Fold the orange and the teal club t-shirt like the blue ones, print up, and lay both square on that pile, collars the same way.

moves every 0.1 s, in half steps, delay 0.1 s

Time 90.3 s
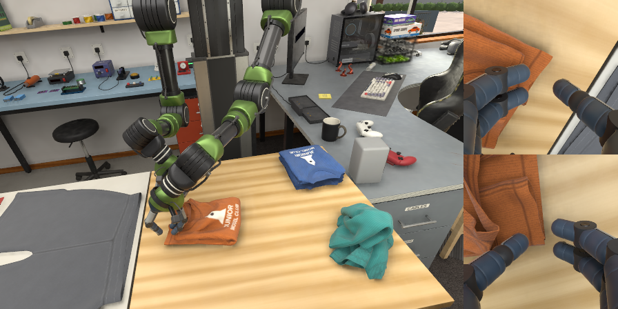C533 R444643411496599488400497507021t500480646i512518646m488518647e435611502 L444643380479598501410481461021t500520645i512482647m488482647e512582462

R505472503 L504474501501500498500
L504484501
R502494501
hold
hold
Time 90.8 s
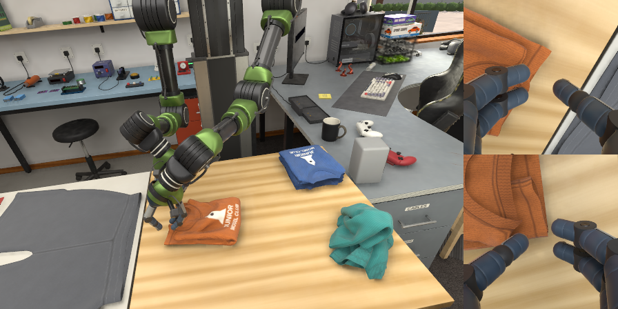C533 R445638411498599488400499509021t500480646i512518646m488518647e435611501 L445638380481598502409483461021t500520645i512482647m488482647e512582462

hold
hold
L516494509500502498500t500508500i500491500m500492500
L530490516499504496500t500514500i500485500m500485500
L548488522499506494500t500513500
L555486526500508492500
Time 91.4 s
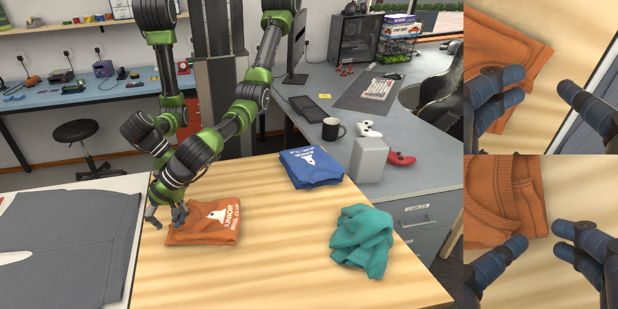C533 R445638411498599488400499509021t500480646i512518646m488518647e435611500 L447638380482598502409484462033t500526646i512475647m488476647e513583463

L562486527500508490500
L563488531500508490500
L565490532499508488500
L567492534499510488500
L565494534499510488500
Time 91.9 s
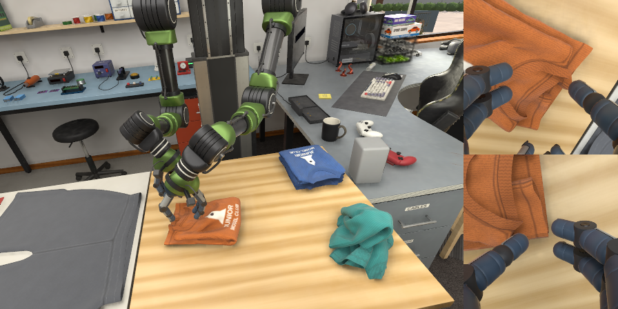C533 R445638411498599488400499509021t500480646i512518646m488518647e435611500 L458636386488599502406489467050t500534645i512467647m488467647e519590469

L566496536500510490500
L564502538500508490500
L567508540498508490500
L563514541498508490500
L556518538498508492500
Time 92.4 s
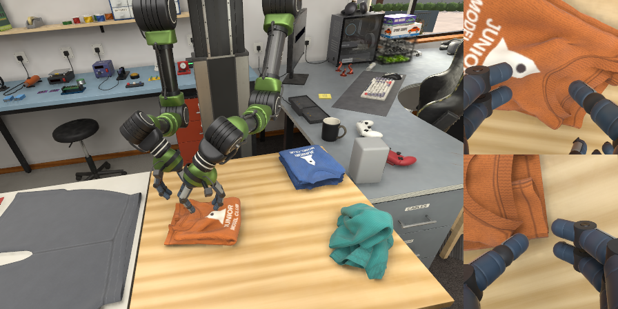C533 R445638411498599488400499509021t500480646i512518646m488518647e435611500 L472636393496600501404496473050t500534645i512467647m488467647e525596475

L542520529
L529520520499504496500
L517520510
L507520504
L505520503
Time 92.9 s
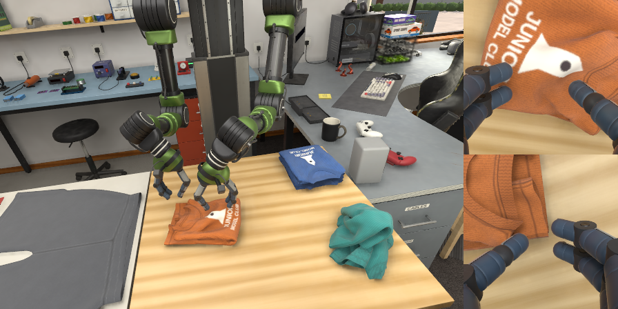C533 R445638411498599488400499509021t500480646i512518646m488518647e435611500 L480640398500600500403500477050t500534645i512467647m488467647e528600481

L503520503
L503518503
L503518503
L502516501
L500516502
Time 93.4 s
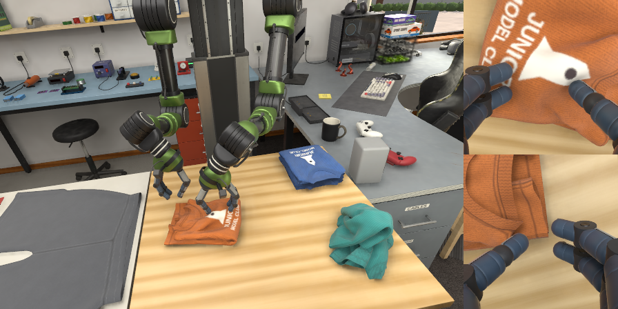C533 R445638411498599488400499509021t500480646i512518646m488518647e435611500 L481644398500600500403500477050t500534645i512467647m488467647e529601482

L500514502
L500514502
hold
hold
hold
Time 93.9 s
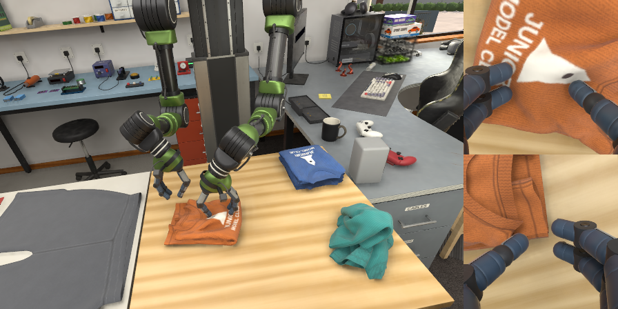C533 R445638411498599488400499509021t500480646i512518646m488518647e435611500 L481647398500600500403500477050t500534645i512467647m488467647e529601482

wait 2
L500502502
L500504502
L500506502
L500506502
hold
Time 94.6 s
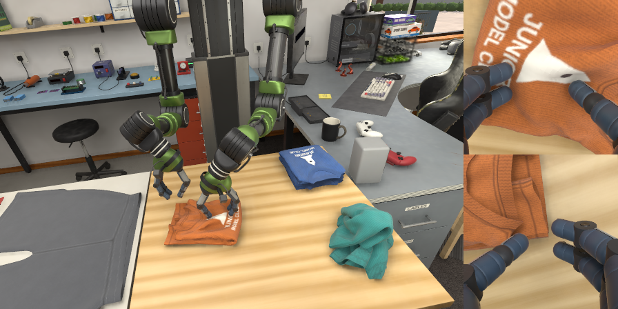C533 R445638411498599488400499509021t500480646i512518646m488518647e435611500 L481648398500600500403500477050t500534645i512467647m488467647e529601482

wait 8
Lm500500499
hold
hold
Li500499499
Lm500500501
Li500499500
hold
hold
hold
Li500501500
hold
hold
hold
Lm500500499
hold
hold
hold
hold
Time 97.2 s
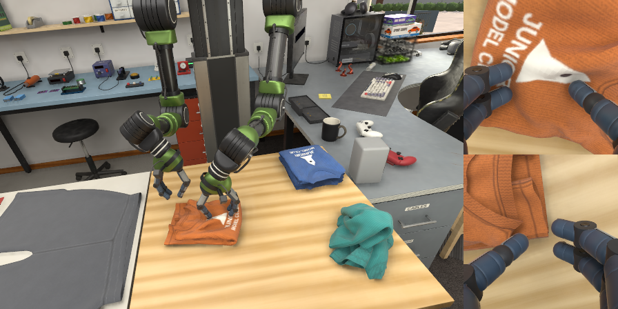C533 R445638411498599488400499509021t500480646i512518646m488518647e435611500 L481648398500600500403500477050t500534645i512467647m488467647e529601482

hold
Lm500500501
hold
Li500500501
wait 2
Li500500499
Li500500499
L503492503
L503482503
L503468503
L504458501
L504450501
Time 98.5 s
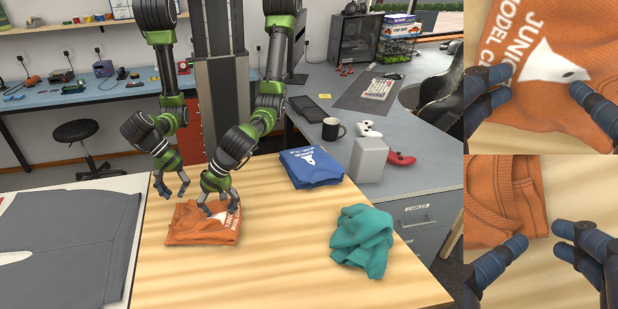C533 R445638411498599488400499509021t500480646i512518646m488518647e435611500 L481645398500600500403500477050t500534645i512467646m488467647e529601483

L509450502
L513454503
L519460504
L529466501
L541470499
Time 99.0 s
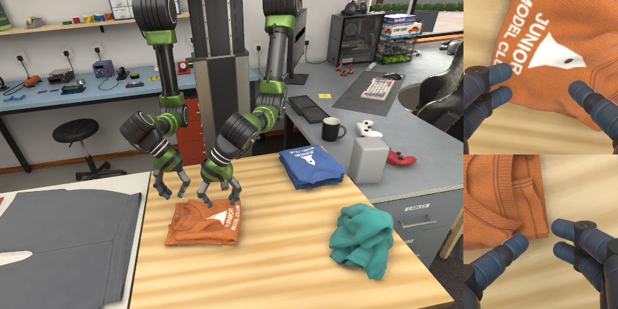C533 R445638411498599488400499509021t500480646i512518646m488518647e435611500 L483636398500600500403500477050t500534645i512467646m488467647e529600482

L553474498
L561478498
L565484497
L565488497
L561492496
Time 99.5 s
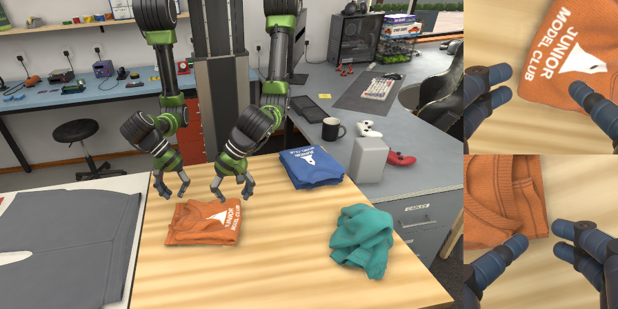C533 R445638411498599488400499509021t500480646i512518646m488518647e435611500 L494632398500600500403500477050t500534645i512467646m488467647e533601482

L553494498
L537496500
L521498501
hold
hold
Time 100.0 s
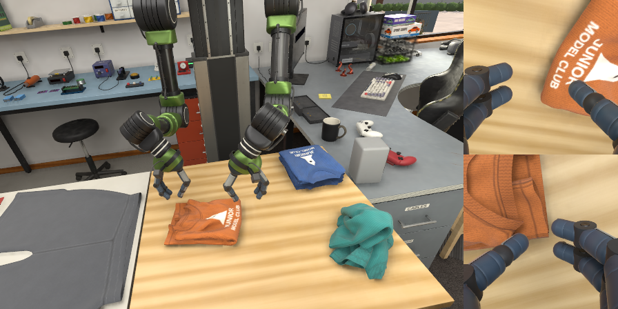C533 R445638411498599488400499509021t500480646i512518646m488518647e435611500 L502631397500600500403500477050t500534645i512467646m488467647e536602482

hold
R499498506500502500500 L486500501500506500500t500495500i500504500m500505500
R500498508500504498500 L469502501500516500500t500488500i500511500m500512500
R496496511501508498500 L453504501500524500500t500488500i500511500m500513500
R497496513501510498500 L445506502500530500500t500493500i500511500m500511500
R496496517503512497500 L439508502500532500500t500493498i500505499m500506498
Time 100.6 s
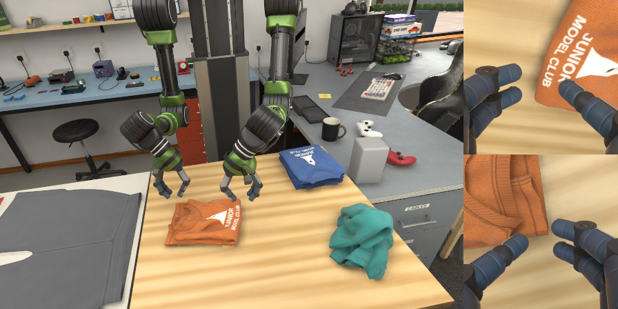C533 R445638412499599489401500512021t500480646i512518646m488518647e435611501 L498632397500600500401500486029t500523646i512476646m488478647e535601480

R494496520503512497500 L437510502500534500500t500497500i500502500m500503500
R495496522503514495500 L437514502500534500500t500495499i500503500m500504499
R493494522503514495500 L439516504500534500500t500488496i500509498m500510497
R493494524505516495500 L443518503500530502500t500498500i500501500m500502500
R494494526505516495500 L449520504500526502500t500503502i500499501m500497501
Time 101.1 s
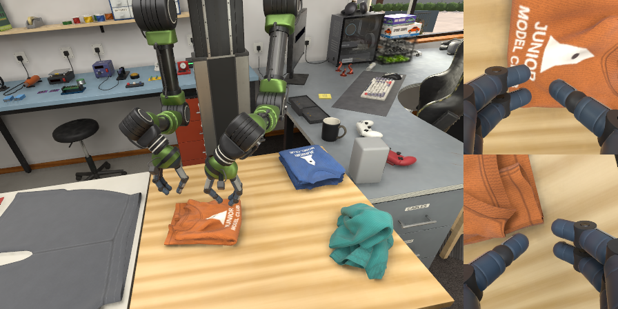C533 R443637416501600491402503521021t500480646i512518646m488518647e435611505 L485635397501600500400501509010t500513643i512484645m488487645e529597476

R494494526505516495500 L457522502499522502500t500507503
R494494526503516495500 L464524504498518500500
R493494524505516495500 L470526503498514500500
R493494524503516495500 L476526503500510500500
R495494522503516495500 L480530503500508500500
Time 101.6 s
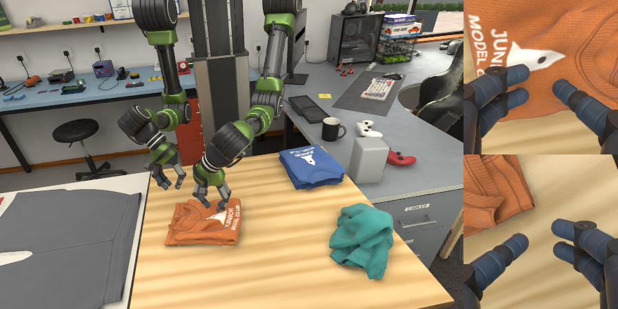C533 R442636421504600494406505532021t500480646i512518646m488518647e436611509 L476640397500600500403500523020t500519646i512482647m488482646e525595473

R495494522503516495500 L482530504500508500500
R494496520503514495500 L486530503
R496496519503512495500 L490528502500506500500
R497496515501510498500 L495526503
R499496513501508498500 L497524503
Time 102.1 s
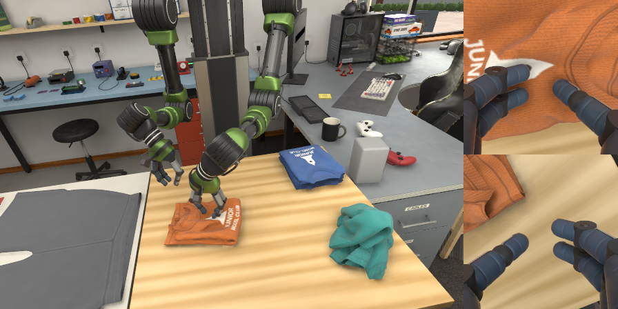C533 R440635424507600496410508542021t500480646i512518646m488518647e437611513 L473646397501600500404500528020t500519646i512482647m488482646e523594472

hold
R499498506 L500508502
hold
hold
hold
hold
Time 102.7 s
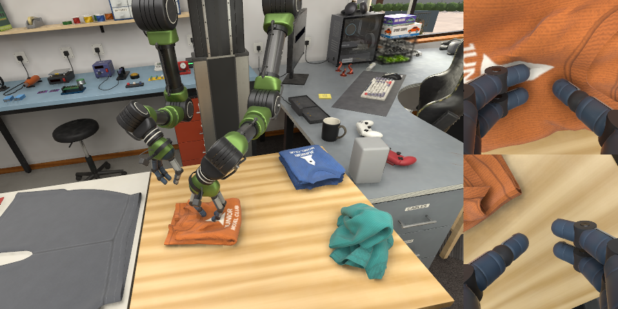C533 R440635426508600496411509545021t500480646i512518646m488518647e438611515 L473649397501600500404500528020t500519646i512482647m488482646e523593472

Lt500504500i500496500m500496500
Lt500512500i500488500m500485500
Lt500517500i500483500m500478500
Lt500517499m500478499
Lt500513499m500482499
Lt500509499
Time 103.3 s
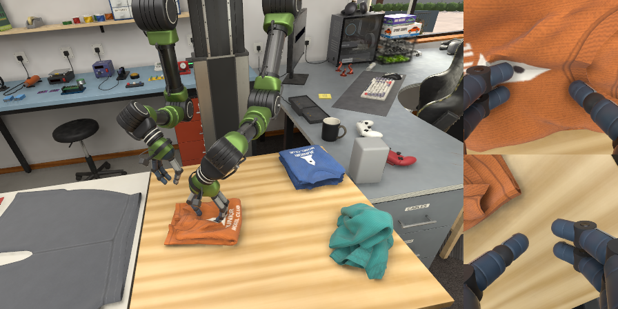C533 R440635426508600496411508545021t500480646i512518646m488518647e438611515 L473649397501600500404500528055t500536645i512467647m488462646e523593472

Lt500501500i500499500
Lt500494500i500504499m500503500
Lt500484498i500511498m500513500
Lt500476495i500518496m500521498
Lt500478495i500517497m500520498
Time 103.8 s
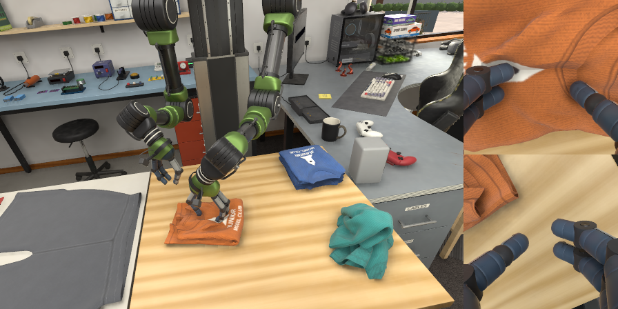C533 R440635426508600496411508544021t500480646i512518646m488518647e438611515 L473649397501600500404500528047t500531644i512471646m488463646e523593472

Lt500488498m500513499
Lt500497501i500505500
Lt500502502i500502501m500502501
Lt500503502i500500502
Lt500503502m500500501
Lt500503502i500499501m500499501
Lt500503502i500499501
hold
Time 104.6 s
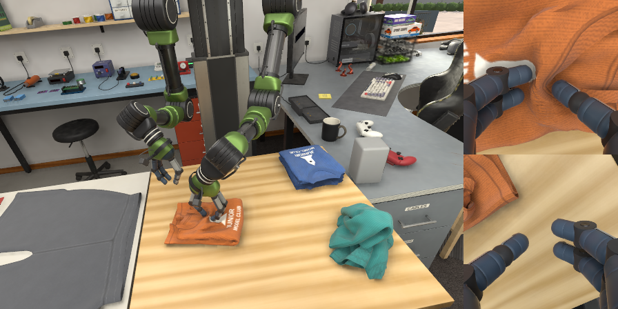C533 R440635426508600496411508544021t500480646i512518646m488518647e438611515 L473649397501600500404500528021t500519644i512484645m488478646e523593472

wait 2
L500500502t500503501i500497501m500497501
L500502502t500515502i500484502m500486502
Lt500528501i500470501m500474501
Lt500529500i500469500m500473500
Li500477499m500476499
Lt500510499m500482498
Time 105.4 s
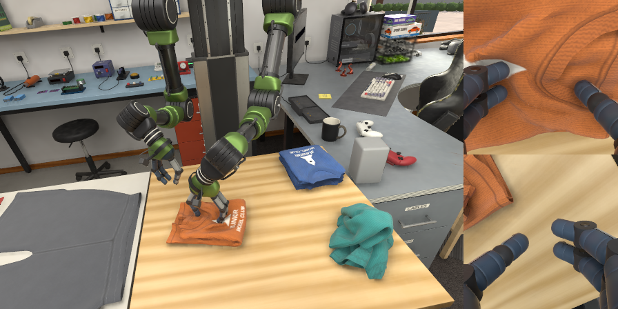C533 R440635426508600496411508545021t500480646i512518646m488518647e438611515 L472649397501600500404500528069t500544647i512459648m488458647e523593472

Lm500487498
hold
Lm500496499
Lt500498500i500502500m500503501
Lt500494500i500505500m500508502
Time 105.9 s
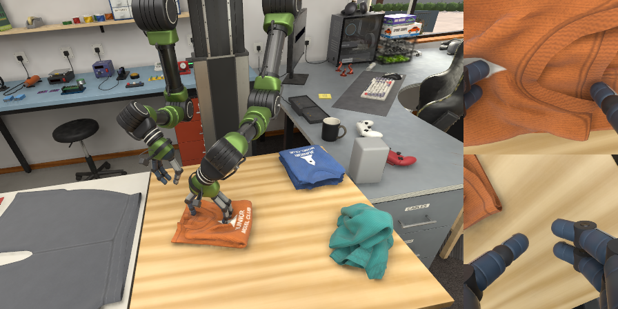C533 R440635426508600496411508544021t500480646i512518646m488518647e438611515 L473649397501600500404500528093t500554646i512447647m488440645e523593472

Lt500490500i500507500m500511502
Li500506500m500510501
Li500505500
Li500504500m500506500
Lt500498500i500504500
Lt500499500i500502500
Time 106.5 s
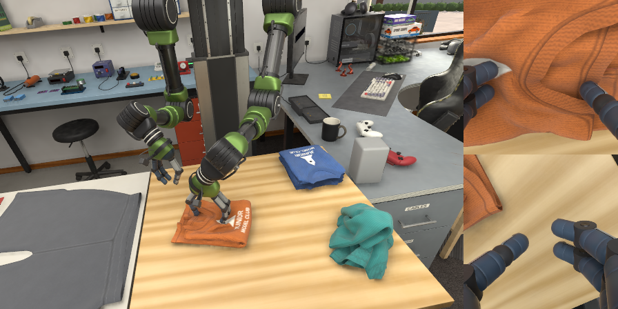C533 R440635426508600496411508544021t500480646i512518646m488518647e438611515 L473649397501600500404500528073t500544646i512456647m488452647e523593472

L502500501t500505501i500495501m500497501
Lt500518501i500483501m500486501
Lt500523500i500476500m500479500
Lt500522498m500480498
Lt500513498i500487498m500484497
L500500502m500489497
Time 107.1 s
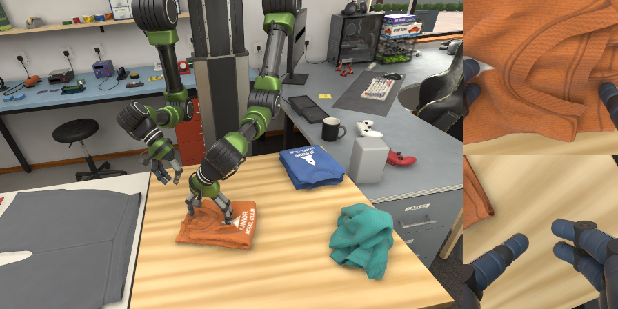C533 R440635426508600496411508545021t500480646i512518646m488518647e438611515 L473649397501600500404500528112t500565646i512436648m488435648e523593472

hold
Lt500501500i500498500
hold
Lm500501500
hold
Lm500502501
Lm500502501
Lm500503501
Lm500503501
Lm500503501
Lm500503501
Lm500503501
Lm500503501
Lm500503501
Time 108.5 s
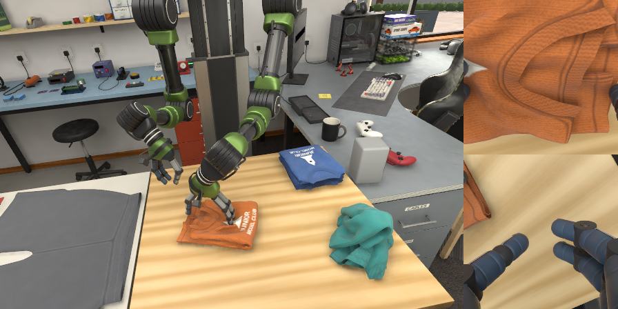C533 R440635426508600496411508544021t500480646i512518646m488518647e438611515 L473649397501600500404501528125t500571645i512430647m488429647e523593472

L503496503
L503486503
L502478501
L500470502
L500468500m500500499
L500466502500498502500m500499499
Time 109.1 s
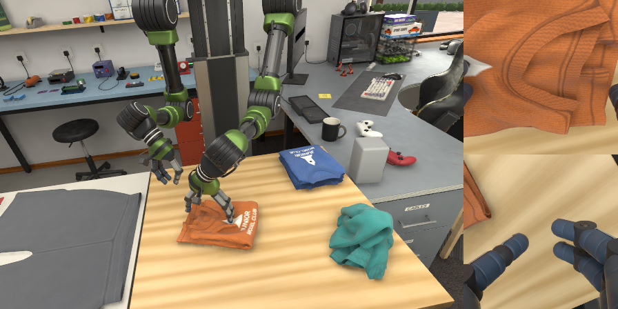C533 R440635426508600496411508544021t500480646i512518646m488518647e438611515 L473646397501600500404500528124t500571645i512430647m488431647e523593472

L502468500
L502470500498496500500
L503472495500494500500m500499500
L502476491502490500500
L502478483504484499500
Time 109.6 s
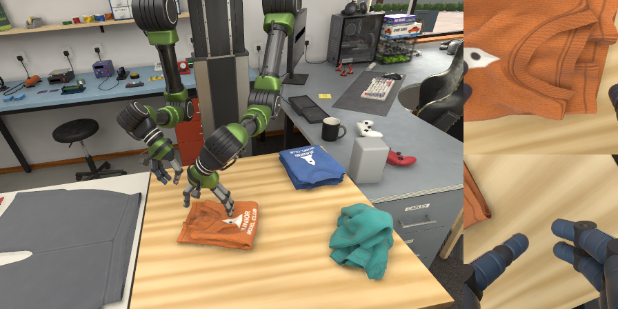C533 R440635426508600496411508544021t500480646i512518646m488518647e438611515 L473640397500600500403500526125t500571645i512430647m488430646e523593472

L504482474506476499500
L506484466508468498500
L507486459510462500500
L507488457510458500500
L507490457510460500500
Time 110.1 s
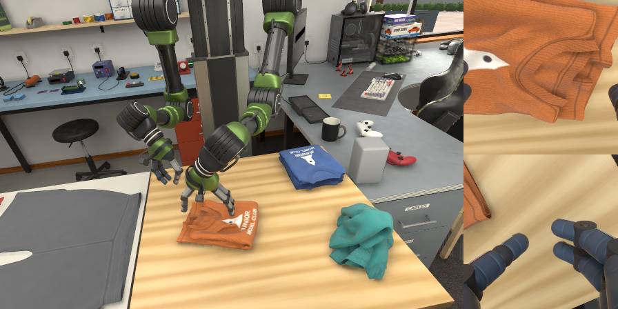C533 R440635426508600496411508544021t500480646i512518646m488518647e438611515 L473637390500600506400500507125t500571645i512430647m488429646e523590467

L504494466508466500500
L503496479
hold
hold
hold
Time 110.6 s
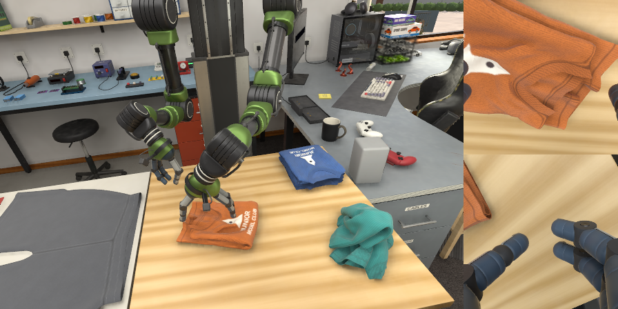C533 R440635426508600496411508544021t500480646i512518646m488518647e438611515 L474636385499599511401500489125t500571645i512430647m488429646e522586462

R508498500t500497500i500503500m500503500 L500500502t500496500i500503500m500504500
R516498498499498502500t500495500i500506500m500505500 L498500500500502498500t500488500i500512500m500512500
R528500496i500505500 L496502501t500488500m500512500
R534500494497496503500 L494504499501504498500t500488500i500511500m500512500
R541502491497496503500 L494506499501504498500t500488500i500511500m500512500
R545502490495496503500 L491508498501506496500t500488500i500511500m500512500
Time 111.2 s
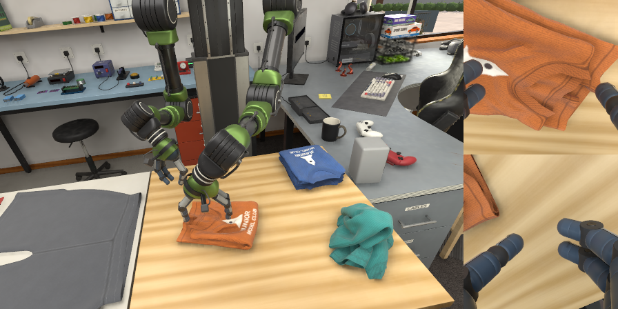C533 R444635425506600495410508543030t500476646i512523647m488523647e437611515 L473637385500599511400501490097t500557645i512443647m488444647e522585461

R550504484495496503500 L489508498501506496500t500488500i500511500m500512500
R552504484494494501500 L489508498501508496500t500488500i500511500m500512500
R553506481495494503500 L487510499501508496500t500488500i500511500m500512500
R555508479 L487510497499508496500t500488500i500512500m500512500
R556510477495496503500 L487510497499506494500t500488500i500512500m500512500
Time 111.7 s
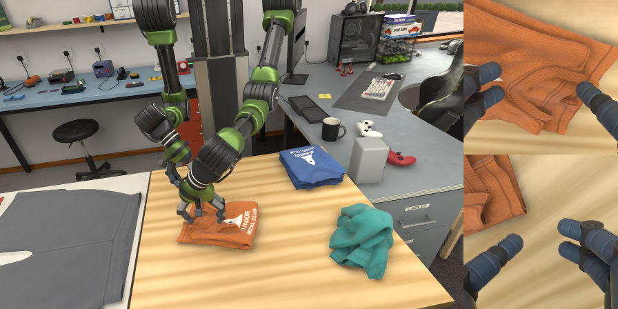C533 R454636421504600492408507540031t500476646i512523647m488523647e436611514 L471639384504599512400504495061t500539646i512460647m488462647e519581459

R556510475 L489510498501506494500t500488500i500512500m500512500
R553510473495496503500 L489508498501506496500t500495500i500512500m500505500
R551512474495496503500 L489510498501508496500t500495500i500506500m500505500
R547516475 L489508498501506496500t500499500i500501500m500501500
R543518474494498501500 L489508498501506496500t500493498i500503499m500505499
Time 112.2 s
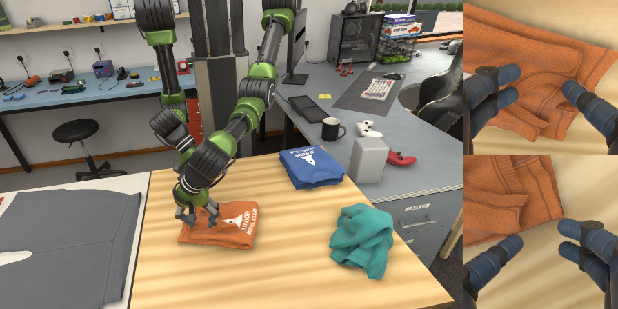C533 R465639415502599489407506537031t500475646i512523647m488523647e435611510 L468642383508599512400508500035t500527646i512474647m488474647e516577456

R538520477 L490506500499506496500t500498500i500502500m500503500
R534520478496498501500 L492506500t500495499i500505499m500504499
R528516481 L494506499500504498500t500502501i500501500m500500501
R523512484 L496502499
R514508491498500500500 L498500500500502498500
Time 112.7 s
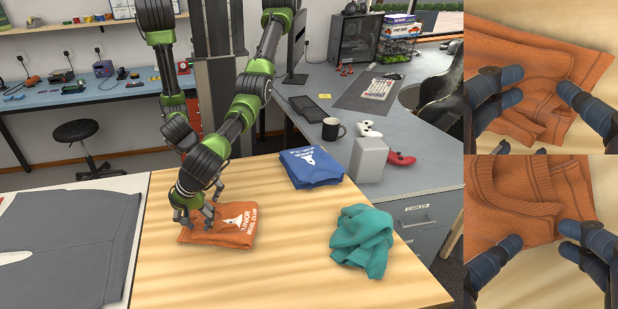C533 R472643410501599487407506536031t500475646i512523647m488523647e436611505 L466643382511599512401511503029t500523645i512477646m488477646e513572453

Lt500501500
hold
hold
hold
R499500502 L498500500
R495504505 L494504499
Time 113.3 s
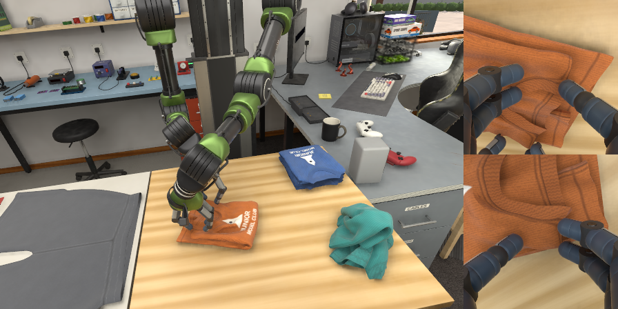C533 R473644409501599487407506536031t500475646i512523647m488523647e436611504 L466644382512599512401511504031t500525645i512477646m488476647e512571452

R491508506 L487508499
R492510508 L486510501
R493514506 L490514502
R497516505 L497516503
R500518502 L500520502
